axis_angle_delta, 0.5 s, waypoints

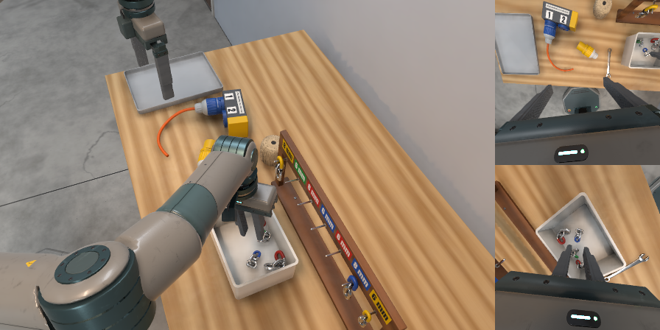R 656 -395 109, 8 -12 -99, -59 79 -15, 29. L 624 -28 319, 0 0 -100, 0 -100 0, 128. Camera 417 -736 900, 34 51 -79, 84 -55 0

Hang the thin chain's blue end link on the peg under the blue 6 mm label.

right position: 0.8 -1.1 -8.9; rotation: 0.08 0.08 0.99 0.5
left position: 0.0 0.0 0.0; rotation: -0.94 -0.33 0.11 0.1
